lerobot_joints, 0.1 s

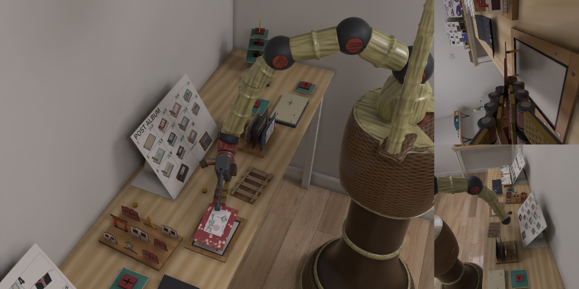R joints -32 64 34 64 86 72 115, 406 540 76, -47 82 -32, 7 -33 -94, 4. Torso joints 412. Base. Camera -338 1459 1447, 46 -57 -67, -79 -62 -1
{"j1.pos": -31.6, "j2.pos": 64.1, "j3.pos": 33.9, "j4.pos": 63.6, "j5.pos": 86.0, "j6.pos": 71.6, "j7.pos": 114.8, "grip.pos": 3, "t1.pos": 411.9, "forward.pos": 0.0, "left.pos": 0.0, "turn_left.pos": 0.0}

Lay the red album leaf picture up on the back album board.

{"j1.pos": -31.6, "j2.pos": 65.3, "j3.pos": 33.6, "j4.pos": 62.7, "j5.pos": 86.0, "j6.pos": 71.6, "j7.pos": 114.8, "grip.pos": 0, "t1.pos": 411.9, "forward.pos": 0.0, "left.pos": 0.0, "turn_left.pos": 0.0}
